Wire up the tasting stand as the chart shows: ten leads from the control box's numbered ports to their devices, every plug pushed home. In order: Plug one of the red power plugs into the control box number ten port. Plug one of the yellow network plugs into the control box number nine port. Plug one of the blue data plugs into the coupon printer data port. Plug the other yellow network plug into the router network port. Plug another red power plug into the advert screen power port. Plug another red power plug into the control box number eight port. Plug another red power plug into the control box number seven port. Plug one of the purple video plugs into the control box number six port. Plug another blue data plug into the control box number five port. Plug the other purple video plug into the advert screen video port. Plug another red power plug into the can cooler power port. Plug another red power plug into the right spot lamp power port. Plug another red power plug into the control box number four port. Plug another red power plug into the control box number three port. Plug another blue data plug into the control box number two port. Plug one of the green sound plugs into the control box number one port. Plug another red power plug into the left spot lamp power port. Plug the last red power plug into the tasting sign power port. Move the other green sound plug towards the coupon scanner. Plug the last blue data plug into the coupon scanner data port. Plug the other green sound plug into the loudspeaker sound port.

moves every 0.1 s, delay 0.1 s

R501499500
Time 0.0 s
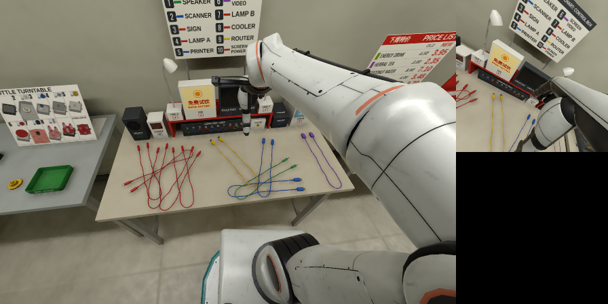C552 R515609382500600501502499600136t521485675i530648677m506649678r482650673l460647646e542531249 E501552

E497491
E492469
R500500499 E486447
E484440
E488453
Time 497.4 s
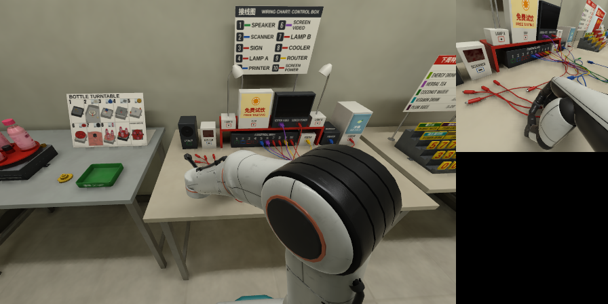C537 R484652399472585544584499554000t524555655i527573657m509564589r485561580l469559572e523537283 E497537

hold
hold
hold
Rt500502498i500500498m500500503r500499502l501499502
Rt499486504i497518504m500498510r500498504l501499505
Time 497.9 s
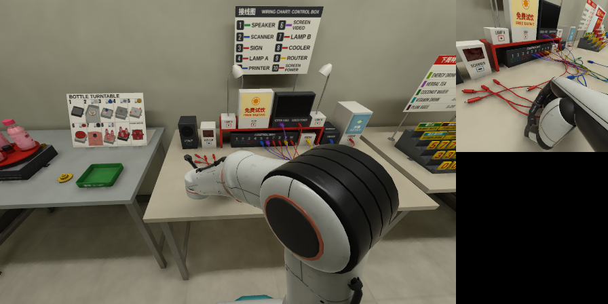C537 R484652399472585544584499554000t524555655i527573657m509564589r485561580l469559572e523537283 E497537

Rt496475505i495529505m499499510r500497512l502496508
Rt496475505i496527505m499499506r500497510l501497509
Ri498515502m500500503
R501501499t497491502m500499506r500500503
Rt498493502m500499506r500500502l500500502
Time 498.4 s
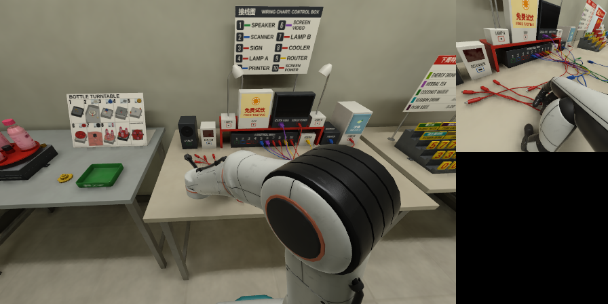C537 R484652399472585544584500554030t521532660i522603662m509562600r486557592l470555583e523537283 E497537

Rt498493502
Rt497494501
Rt497495502
Rt499495501
hold
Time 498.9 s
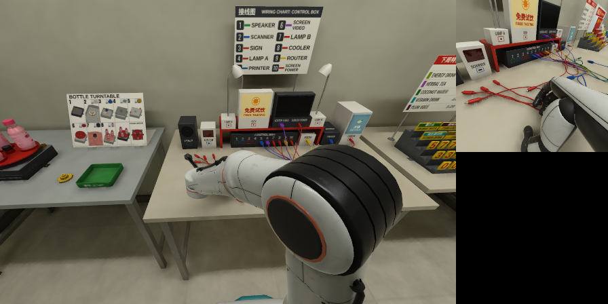C537 R484652399472585544584500554033t521529660i522604662m509562605r486557594l469555585e524537283 E497537

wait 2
R500501499t500498501
R500498499t499498501
R500496500t499499501
R500493500t500501500
R501489499t501503500
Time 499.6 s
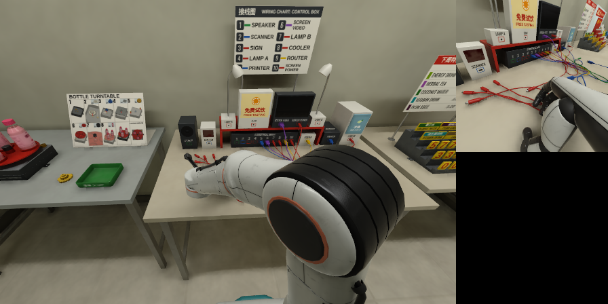C537 R484651399472585544584500554037t521525661i522604662m509562605r486557594l469555585e524537282 E497537

R501486499
R501485500
R500485500
R500485500t500500499
R501486500
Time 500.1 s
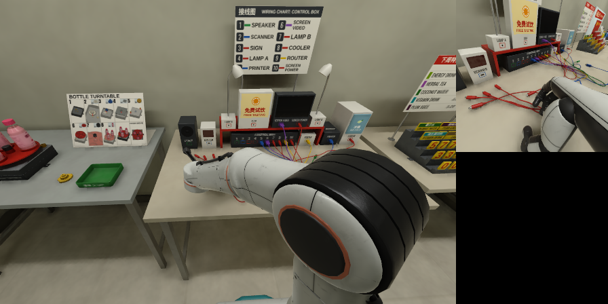C537 R484644399472585544584499554033t522528661i522604662m509562605r486557594l469555585e526536279 E497537

R501491499
hold
hold
hold
R512497509502499500500t501506494i501495494
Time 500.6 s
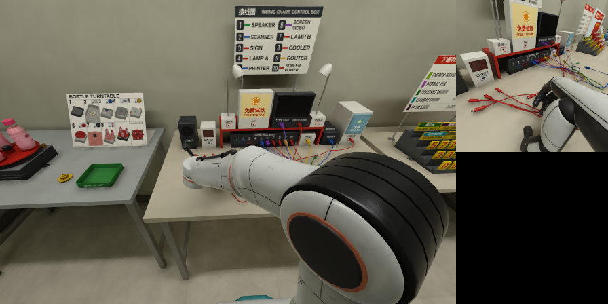C537 R484640399472585544584499554033t522528660i522604662m509562605r486557594l469555585e527536277 E497537

R522496517503497500500t502511494i502489494
R525497518504490500500t502511496i502489496
R522498516504483499500
R520499514504480499500t501503500i501495500
R519500514504480499500t500502500
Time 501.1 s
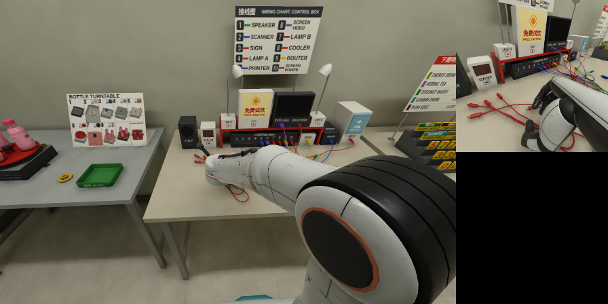C537 R493640407465584542572495569016t524540655i524592657m509561605r486557594l469555585e531535276 E497537

R519501514502481500500t500502500
R519502515501481500500t500502500
R517506515499480499500t500500499i500497499m500500499r500500499l501500499
R514510514498480499500t500501500i499500500m500501500r501500500l501500500
R509513514497481499500t500501500
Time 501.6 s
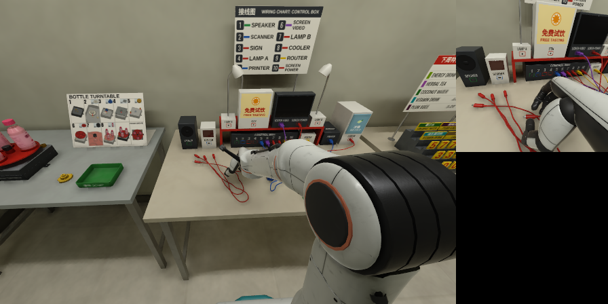C537 R501643414454584528544494589012t524543655i525590657m509561605r486557594l470555584e534536280 E497537

R504515511496483499500i500501500m500500501r500500501
R501511505497490500500
hold
R501498500
R501498500
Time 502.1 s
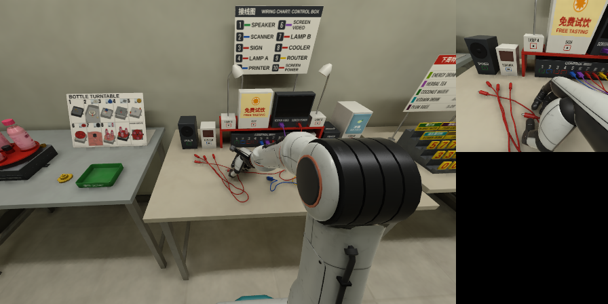C537 R503649417450586512522499598011t524544655i525590657m509562605r486557594l470555585e535539292 E497537

hold
R500500501500498500500
R500501503500496500500
R500502504500496500500
R500502504500496500500
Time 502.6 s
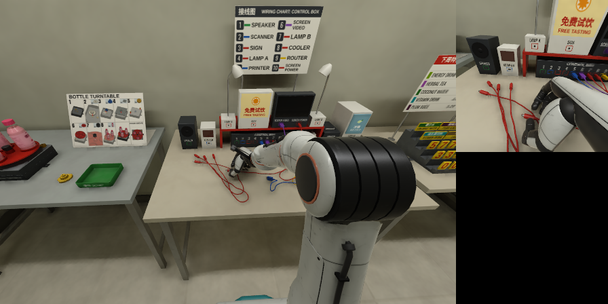C537 R503650418450586510518499598011t524544655i525590657m509562605r486557594l470555585e536539293 E497537

R500503502
R500502500
R500503499
R500503499
R500503499
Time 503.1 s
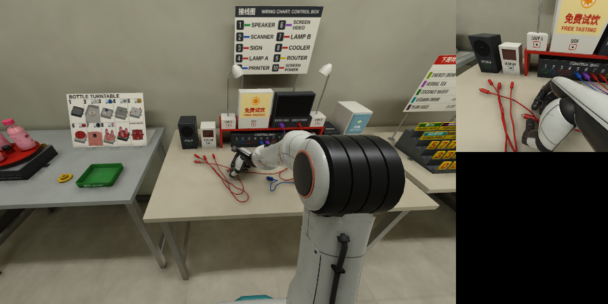C537 R502652419450586508515499599011t524544655i525590657m509562605r486557594l470555585e536541296 E497537

R500503500
R500503500
R501503499
R501502499
R501502500
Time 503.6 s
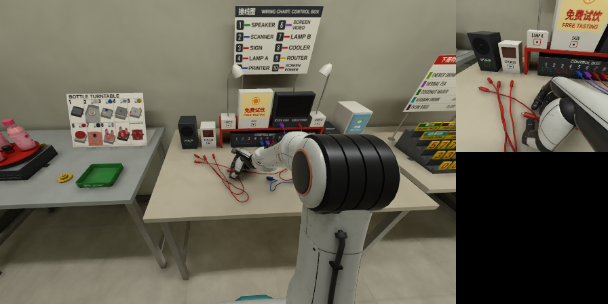C537 R503654419450586508515499599011t524544655i525590657m509562605r486557594l470555585e536541298 E497537

R500501500
R500499499
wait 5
Ri500499500
Rt500504500i500495500
hold
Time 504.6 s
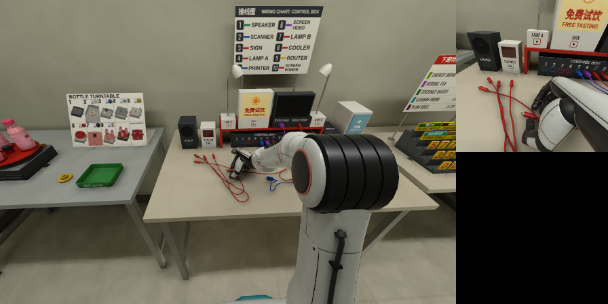C537 R502654419450586508515499599010t524544655i525590657m509561605r486557594l470555585e536541298 E497537

R500500499t500504500i501495500
Rt500503500i501495500
Ri501495500
Rt499499500i500495500
Rt499497500i500495500
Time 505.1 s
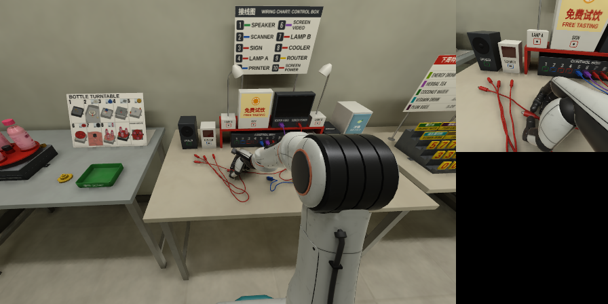C537 R502654419450586508515499599002t525549655i526582657m509561605r486557594l470555585e536541298 E497537

Ri500495500
Ri501494500
Ri501494499
Ri501494499
Rt500503500i500498499
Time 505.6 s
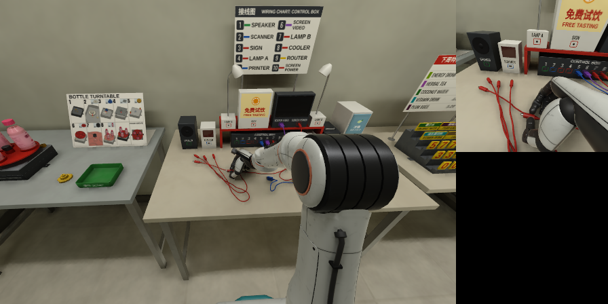C537 R502654419450586509516499599002t525546654i527576658m509561605r486557594l470555585e536541298 E497537

Rt500506499i500496498m500500498r500500498l500501499
Rt501509498i501493496m500500495r500500496l501500496
Rt501510497i502491495r500500496
Rm500500495r500500496l501501496
Rt500509497m500500495r500500496l501501496
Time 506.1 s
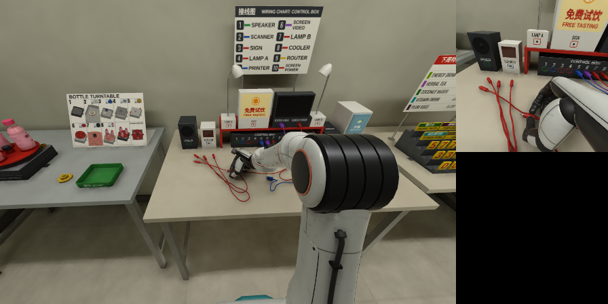C537 R502654419450586509515499599000t525548655i527575658m509562601r486557590l470555581e536541298 E497537

Rr500500496
Rm500500496r500501496l500501497
Rm500500496r500501496l500501497
hold
Rm500501496r499501496l500501497
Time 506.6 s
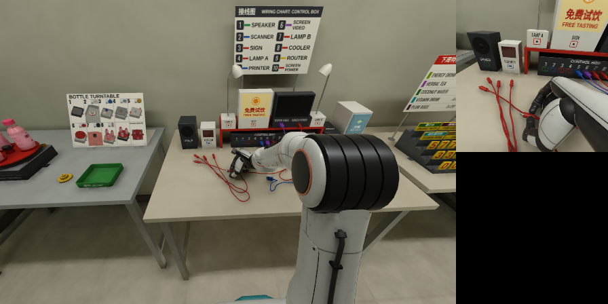C537 R502654419450586509516499599000t525548655i527576658m509562594r486558584l470557576e536541298 E497537

hold
hold
Rm500502498r500502498l500501499
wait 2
R501496500
R501492500
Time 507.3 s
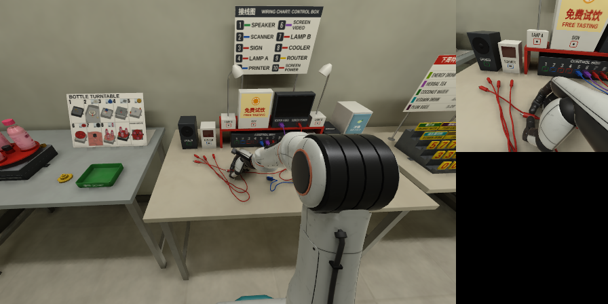C537 R502654419450586508516499599000t525548655i527576658m509564589r486560580l469559572e536541298 E497537

R501490499t500508497i501492495r499501499
R501489499t500506498i500494497
R502490499t500505498m500499501r500501501
R502491499500499500500m500499502r500500502l501499501
R501494499m500499503l501499502
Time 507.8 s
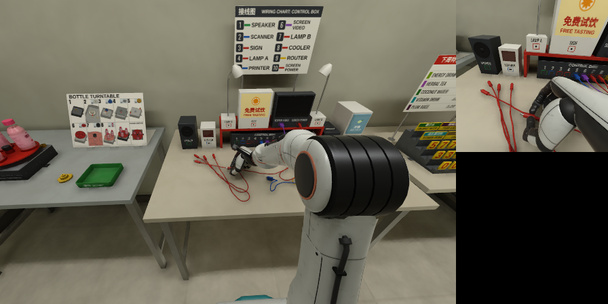C537 R503650419450586509515499599000t525548655i526576658m509564589r486561580l469559572e536540295 E497537

hold
hold
hold
hold
hold
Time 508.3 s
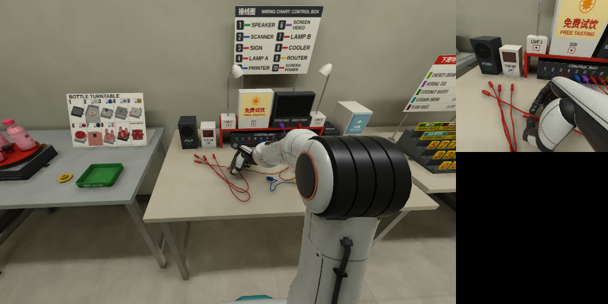C537 R503649419450586508515499599000t525549655i526576658m509563592r486560582l469558574e536540295 E497537

R500498499
hold
hold
hold
R500503498501498500500
R501506498501496500500
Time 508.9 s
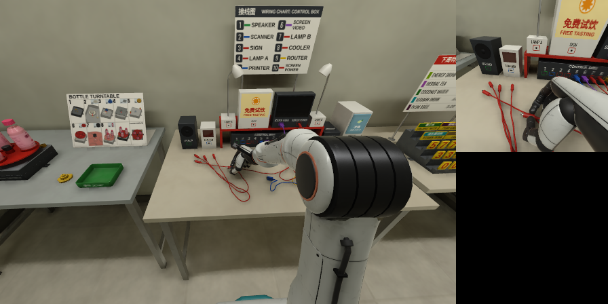C537 R503648419450586508515499599000t525549655i526576658m509563592r486560582l469558574e536540295 E497537

R501507498500496500500m500500501
R501506498500496500500
R501507498500496500500
R501507498500496500500
hold
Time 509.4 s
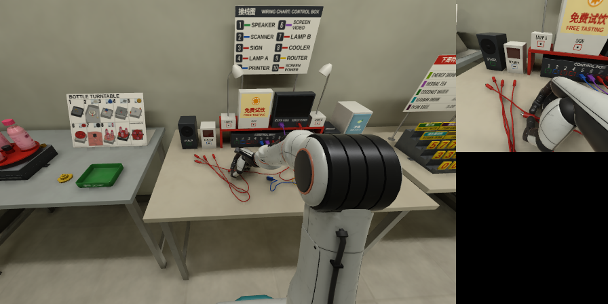C537 R503653418450586504507499600000t525549655i526576658m509563592r486560582l469558574e537541298 E497537

Rr500500501
hold
R501500499
hold
hold
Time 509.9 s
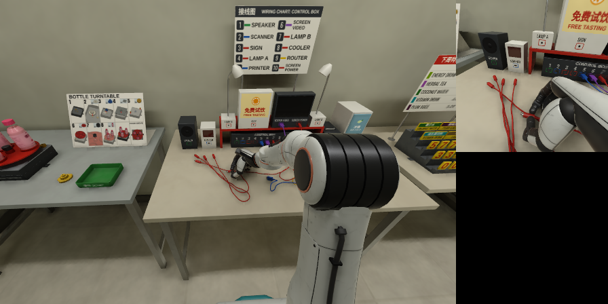C537 R503654418450586504505499600000t525548655i526576658m509563592r486560582l469558574e537542299 E497537

R500499499
hold
Rt500503499i501499497m500500503r500499502l501499502
Rt500498499i500507498m500501506r500501505l500499502
Rt500495500i499512498m500499506r500499506l501498508
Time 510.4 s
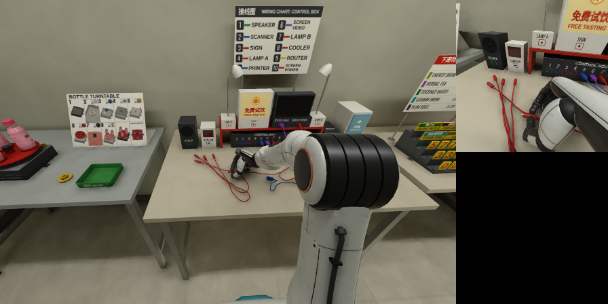C537 R503654418450586504505499600000t525549655i526577658m509563593r486560583l469558575e537542299 E497537

Ri498512499m500500504r500500505l500499505
Ri499507500m500500503r500499503l500500504
Rm499500503r500500503l500500503
Rm499500503
Rm500500503r500499502
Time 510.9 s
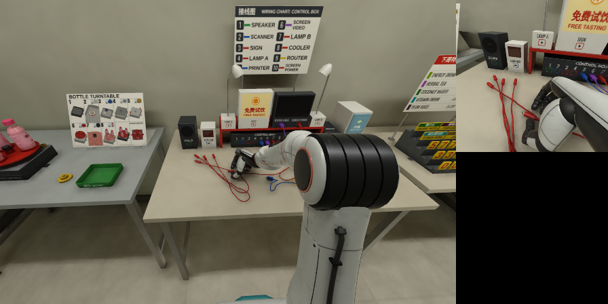C537 R503654418450586504505499600012t524544655i525590656m509563600r486559590l469556582e537542299 E497537

Rm500500503l501499501
Rr500499501
Rm500499502r500499501
Rr500499501
R500497499m500500501r500499501
R500496499
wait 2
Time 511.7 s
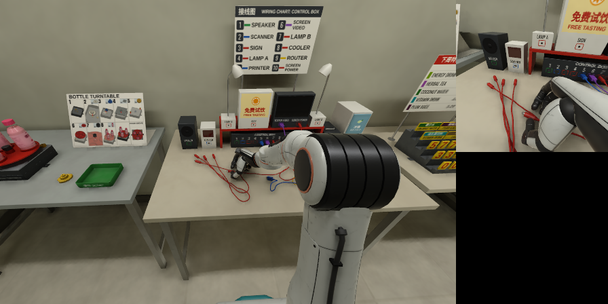C537 R503653418450586504505499600011t524543655i525590656m509562605r486557594l470555585e537541299 E497537

hold
R498498498500503500500
R496498496500506501500
R497498493
R499499492500502500500
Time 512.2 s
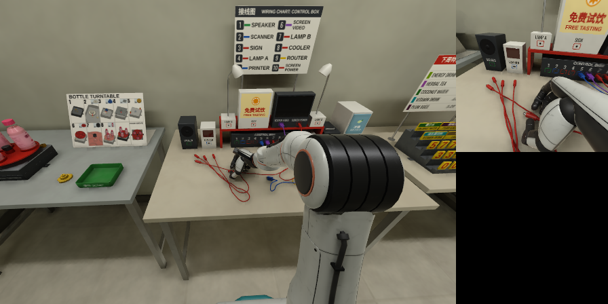C537 R502653417449586506511499599011t525543655i525590656m509562605r486557594l470555585e536541297 E497537

R500499493
R500499492
R500499492
R499499492
R499500492
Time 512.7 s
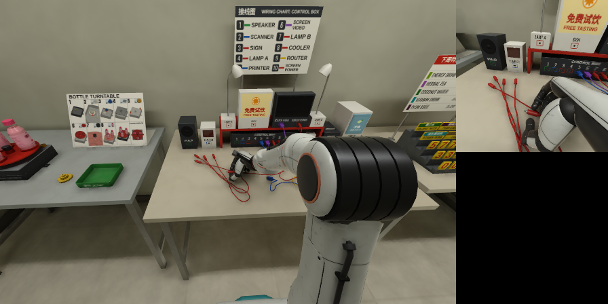C537 R502653413449586507512499599011t525543655i525590656m509562605r486557594l470555585e536539294 E497537

R500499493
R501499497
R502500501
R503500502
R503499502
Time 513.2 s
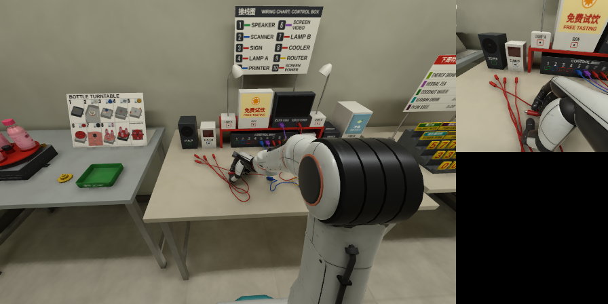C537 R502653412449586507512499599011t525543655i525590656m509562605r486557594l470555585e536539292 E497537

hold
R501499500
hold
hold
R501499499500499500500
R502500499500498500500
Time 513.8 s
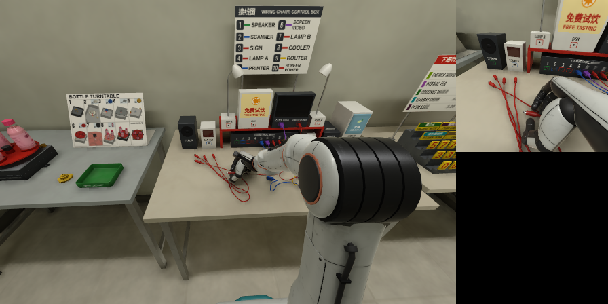C537 R502653413449586507512499599011t525543655i525590656m509562605r486557594l470555585e536539293 E497537

R503501499500497500500
R503501499500497500500
R502501499500498500500
R501502499
R500503498
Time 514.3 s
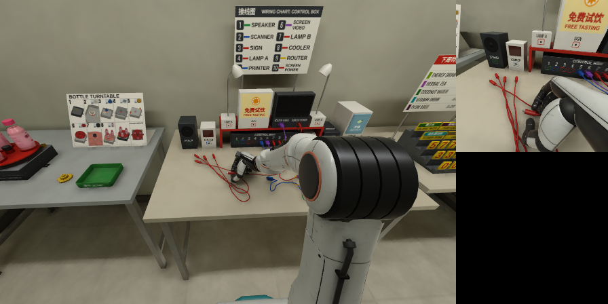C537 R504654412449586504507499600011t525543655i525590656m509562605r486557594l470555585e537540294 E497537

R500503498
R500499499
Ri499499501
hold
hold
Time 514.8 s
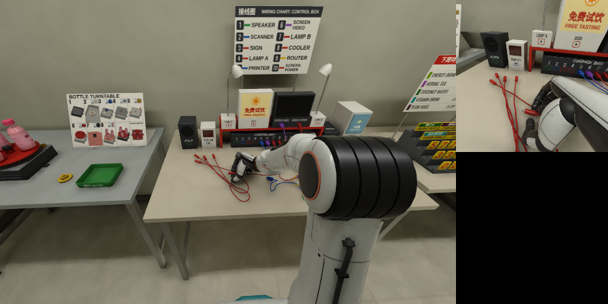C537 R504654412449586504507499600011t525543655i525590656m509562605r486557594l470555585e537540295 E497537

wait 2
Rt500501500i500498500
Rt500505500i501495500
hold
R500501498t500504500i501495500
Rt500502500i500495500
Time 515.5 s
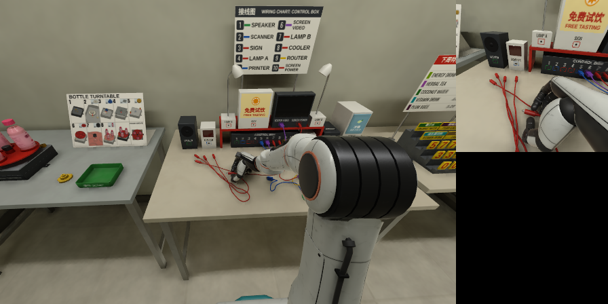C537 R504654412449586504507499600006t525547655i525586657m509562605r486557594l470555585e537540294 E497537

R500500499t500502500i500495500
Rt500503500i500495500
Rt500504500i501495500
Rt500504500i501495500
Rt500500499i500499500
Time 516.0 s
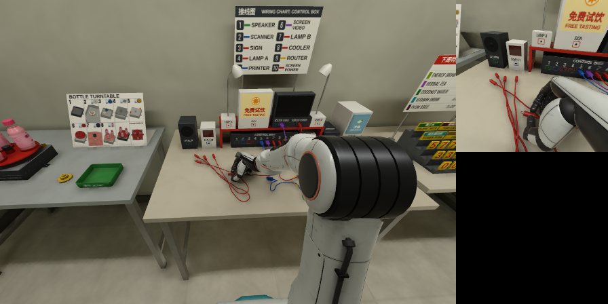C537 R504654412449586504507499600000t525551655i526580657m509562605r486557594l470555585e537540295 E497537

Rt500503498i500496498m500500499r500500499l500501499
Rt500504498i500495498m500500496r500500496l500501497
Rm500500495l501500496
Rt501505498i501495498m500500495r500500496l501501496
Rm500500495r500500496l501501496
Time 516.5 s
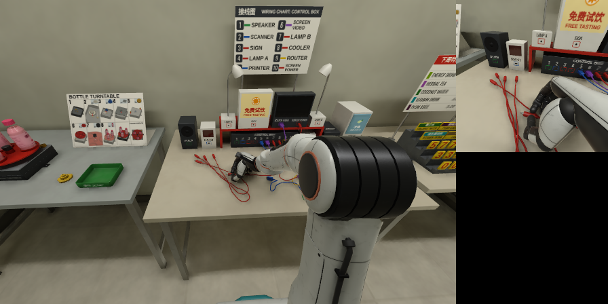C537 R503654412449586504507499600000t524552655i526579657m509562602r486557591l470556582e537540295 E497537

Rt501506497i501494497m500500496r500500496
Rt501507497m500500496r500501496l500501497
Ri501493497m500500496r500501496l500501497
hold
Rt501508496i502492496m500501496r499501497l500501497
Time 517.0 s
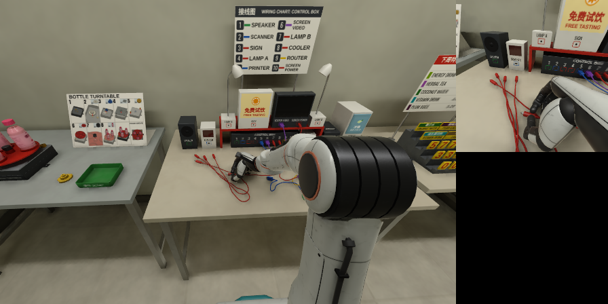C537 R503654412449586504507499600000t525552655i526578657m509562595r486558585l470558576e537540295 E497537

hold
Ri501492496m500501497r499501497l500501498
hold
Rr500502498l500501499
hold
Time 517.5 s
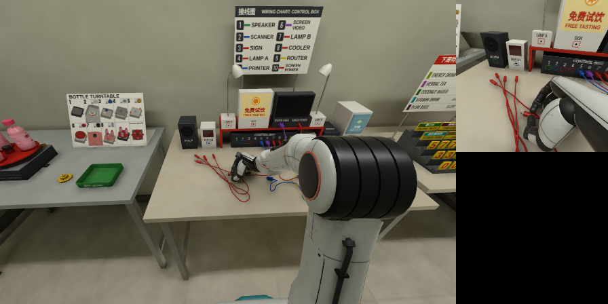C537 R503654412449586504507499600000t525552655i526578657m509563590r486559581l469559573e537540295 E497537

hold
R501497499
R501494499500501500500
R502491500500502500500t500507497i501494497m500501499r500501499
R502490500500502500500t500504498i501496498
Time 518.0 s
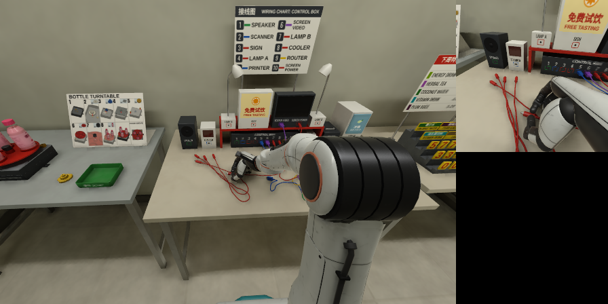C537 R504653412449586505508499600000t525552655i526578657m509563590r486560580l469560572e537540294 E497537

R502489500500502500500m500500501r500500501l501499501
R501490500500502500500m500499502
R501493500m500499503r500499502l501499502
hold
hold
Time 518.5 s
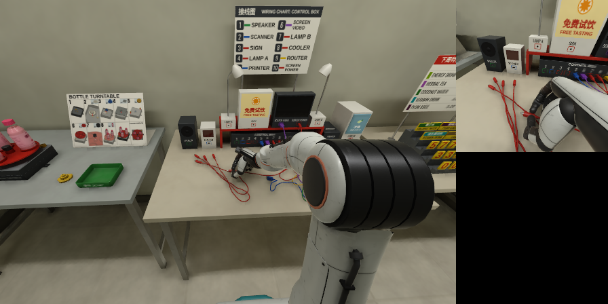C537 R504648413449586506511500599000t524552655i526578657m509563591r486560581l469559574e537538291 E497537

R504499502500502500500
R508499506500504500500
R510499507500505500500
R511500507500505499500
R511499508500505499500
